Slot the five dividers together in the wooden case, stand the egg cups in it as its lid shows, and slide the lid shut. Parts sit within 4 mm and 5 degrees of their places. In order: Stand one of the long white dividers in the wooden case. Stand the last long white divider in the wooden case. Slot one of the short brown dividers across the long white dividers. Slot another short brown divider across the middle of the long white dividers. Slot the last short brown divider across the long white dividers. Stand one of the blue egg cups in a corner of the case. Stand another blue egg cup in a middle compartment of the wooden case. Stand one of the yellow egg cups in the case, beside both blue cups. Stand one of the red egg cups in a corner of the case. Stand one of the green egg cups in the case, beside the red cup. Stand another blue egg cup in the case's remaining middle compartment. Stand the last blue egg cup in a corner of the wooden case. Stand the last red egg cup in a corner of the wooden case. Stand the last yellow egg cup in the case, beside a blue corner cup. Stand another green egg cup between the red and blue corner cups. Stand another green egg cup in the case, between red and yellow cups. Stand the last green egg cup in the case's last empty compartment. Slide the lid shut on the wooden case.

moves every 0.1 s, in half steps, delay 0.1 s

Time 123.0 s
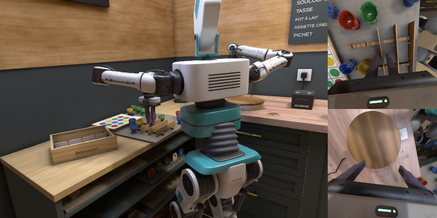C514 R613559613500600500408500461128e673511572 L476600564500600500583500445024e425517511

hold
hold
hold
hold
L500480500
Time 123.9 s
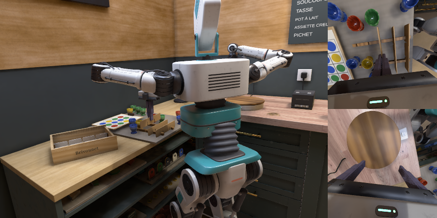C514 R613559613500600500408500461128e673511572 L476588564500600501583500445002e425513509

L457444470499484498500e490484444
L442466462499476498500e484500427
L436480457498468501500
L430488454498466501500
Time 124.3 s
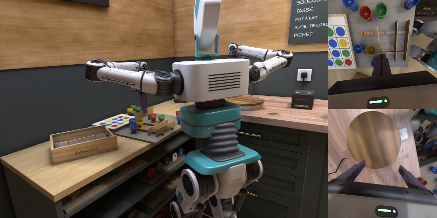C514 R613559613500600500408500461128e673511572 L466577557501600500591500458002e423510498

L425492450498466501500
L423494447498464501500
L423496447498464501500
L423498447500464500500
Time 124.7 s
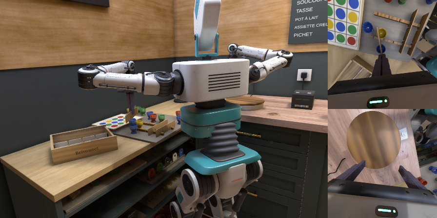C514 R613559613500600500408500461128e673511572 L449575546501600500599499484002e421516479

L421500449500466503500
L421502446498466501500
L423504447498464501500
L424506449498464501500
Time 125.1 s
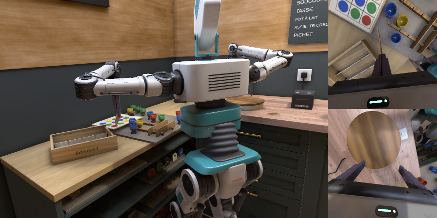C514 R613559613500600500408500461128e673511572 L432576534501600500599499511002e424523463

L426506452498466501500
L436508457498466501500
L445508462500466503500
L452510467500474503500e513518481
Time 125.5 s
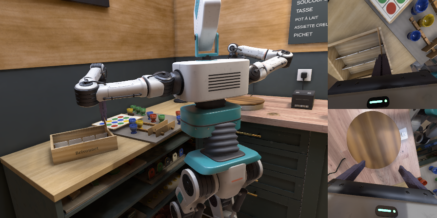C514 R613559613500600500408500461128e673511572 L416577524501600500593499538002e427528453

L459512472500482500500
L468518480
L476524484
L488516492
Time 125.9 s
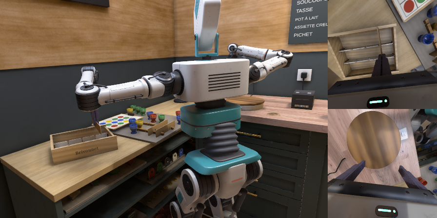C514 R613559613500600500408500461128e673511572 L408581518501600500588499548002e429531449

L497506500
hold
L500500500
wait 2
L501512502
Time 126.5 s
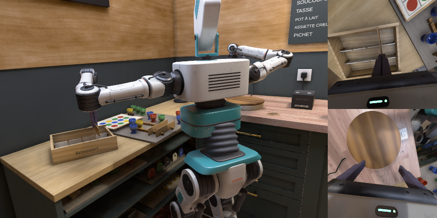C514 R613559613500600500408500461128e673511572 L407582518500600500588500548002e430531448

L501524502
L502530499
L500532500
L500534500
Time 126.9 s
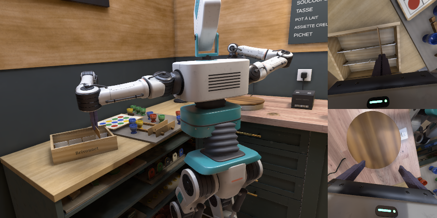C514 R613559613500600500408500461128e673511572 L407587518500600500588500548002e430532447

L500536500
L500536500
L500534500
L500538500500500500500
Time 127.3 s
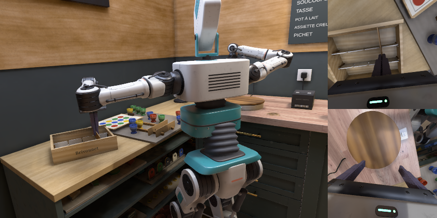C514 R613559613500600500408500461128e673511572 L407594518500600500588500548002e431532447

L500542500
L500540500
L502542499
L500540500
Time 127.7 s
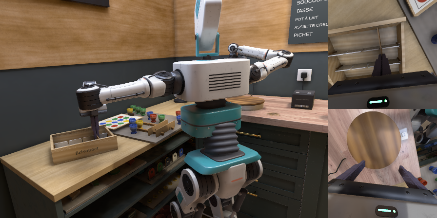C514 R614559613500600500408500461128e673511573 L407598518499600500588501548002e431531446

hold
hold
hold
L500508500500500500512
L500502500
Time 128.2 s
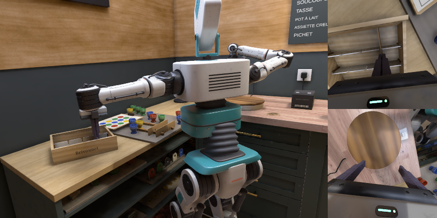C514 R613559613500600500408500461128e673511572 L407602518500600500588500548002e430531447

hold
hold
hold
hold
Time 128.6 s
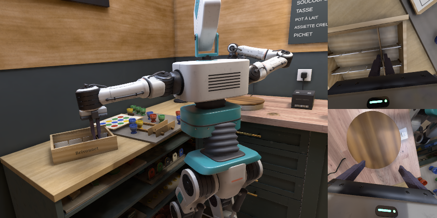C514 R613559613500600500408500461128e673511572 L407602518500600500588500548014e431531447

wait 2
L500480500e502506499
L500458500500500500512e502510499
L507436505
L518422509
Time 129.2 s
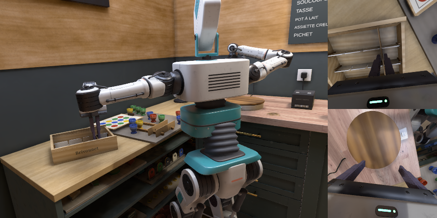C514 R613559613500600500408500461128e673511572 L407597518500600500588500548014e431533446

L538436518500510500500
L557462528500522500500
L569480536499530498500
L576486538499534498500
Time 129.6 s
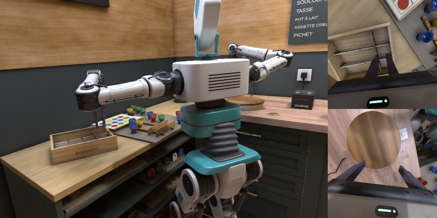C514 R613559613500600500408500461128e673511572 L415584522499600501591500541026e429531449

L583490540500536500500
L588494544500536500500
L592496546500534497500
L591496547500534497500
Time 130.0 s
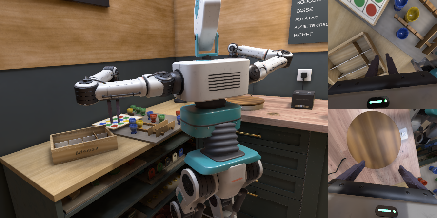C514 R613559613500600500408500461128e673511572 L433581531499600500599501514026e425526457

L590498545500536497500
L591502544500536497500e488458580
L592504546502534499500
L590504545502534499500
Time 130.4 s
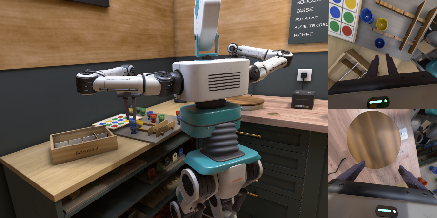C514 R613559613500600500408500461128e673511572 L454581541500600499599500487026e421518474

L588508544502534499500
L583508543502534499500
L569508536500536497500
L555512529500532497500
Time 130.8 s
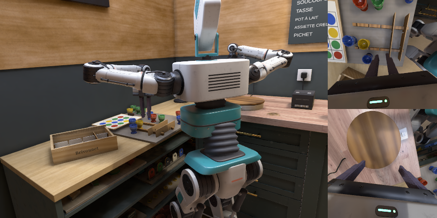C514 R613559613500600500408500461128e673511573 L473582550499600500592501461026e423511496

L550516526502522499500e519488560
L546522524502512499500e520488556
L534528519e514502543
L519532510
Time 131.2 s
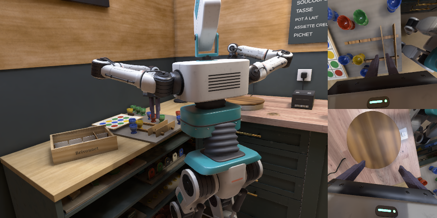C514 R613559613500600500408500461128e673511573 L485586556500600500584500445026e427508511

L508522504
L501508502
L500502500500500500500
hold
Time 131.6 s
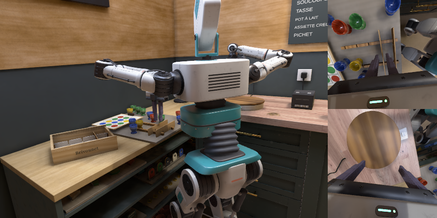C514 R613559613500600500408500461128e673511572 L488591558500600500584500445026e428510514

hold
L497512497
L496522493
L498528494
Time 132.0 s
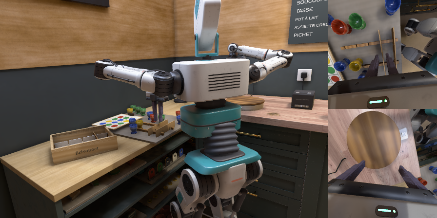C514 R613559613500600500408500461128e673511572 L488592557500600500584500445026e428510514

L499530498
L500528500
L500522500
L500512500
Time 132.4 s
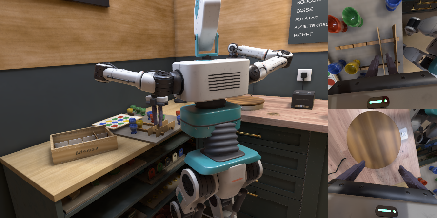C514 R613559613500600500408500461128e673511572 L487598557500600500584500445026e427514515

hold
L500500500
L500500500500502500474
hold
L500500500500500500500
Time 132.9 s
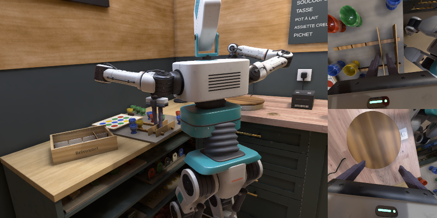C514 R613559613500600500408500461128e673511572 L487600557500600500583500445026e427515515

hold
hold
hold
hold
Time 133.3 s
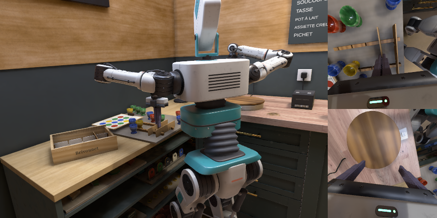C514 R613559613500600500408500461128e673511572 L487600557500600500583500445002e427515515

hold
L500482500
L500458500
L500432500
L495414497500498500500e503458479
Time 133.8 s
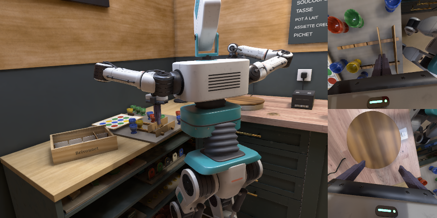C514 R613559613500600500408500461128e673511572 L487593556500600500583500445002e427513514

L470422486500492500500
L444444473500486500500
L427466462497478500500
L416480458498470501500
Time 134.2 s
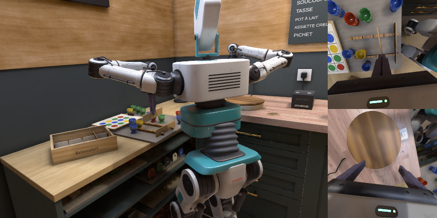C514 R613559613500600500408500461128e673511572 L479578553500600501587500451002e425507503

L412488456498468501500
L409494453498468501500
L408496454498468501500
L406496456500470503500
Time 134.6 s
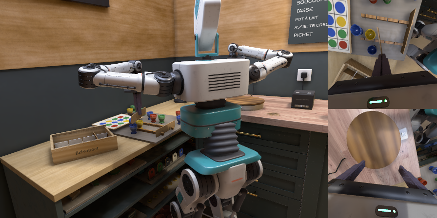C514 R613559613500600500408500461128e673511572 L459576543501600500597499474002e421515480

L405496454500470503500
L406498453498470501500
L405500454498470501500
L406502456497470503500
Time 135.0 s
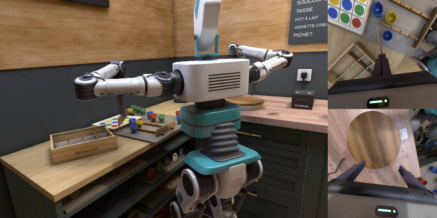C514 R613559613500600500408500461128e673511572 L438575532501600501600499497002e424524462

L408504454497468503500
L408506454500470503500e519526466
L405506454500470503500e515524472
L406506456500468503500e510516484
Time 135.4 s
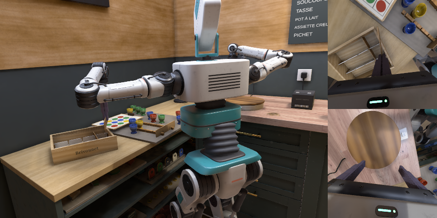C514 R613559613500600500408500461128e673511572 L418576522501600501598499520002e428529452

L417508460498468501500
L425510463498468501500
L436510470500474503500
L447512477500484503500
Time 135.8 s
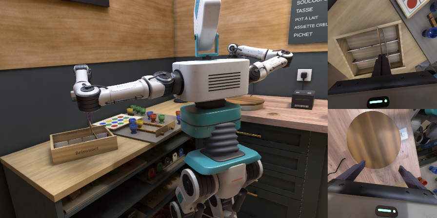C514 R613559613500600500408500461128e673511572 L400578513501600500590499544002e430532448

L459518482
L471522487498498501500
L486516493
L496508498
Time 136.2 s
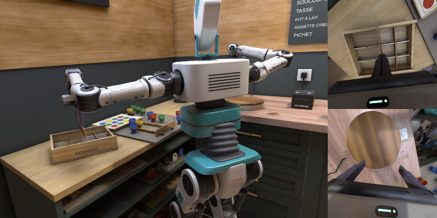C514 R613559613500600500408500461128e673511572 L392582510501600500588500548002e430532448

hold
hold
hold
L500510500
L500522500
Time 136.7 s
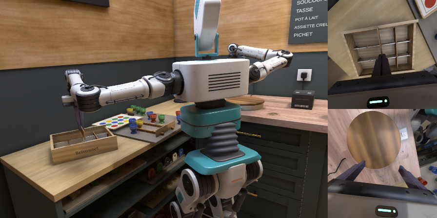C514 R613559613500600500408500461128e673511572 L392582510500600500588500548002e430532447

L500532500501500502500
L500534500
L500534500
L500536500
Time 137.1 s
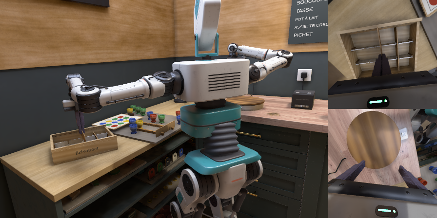C514 R613559613500600500408500461128e673511572 L392589510500600500588500548002e431532446

L500536500e502506499
L500536500e502508499
L499540498e502506499
L499544498
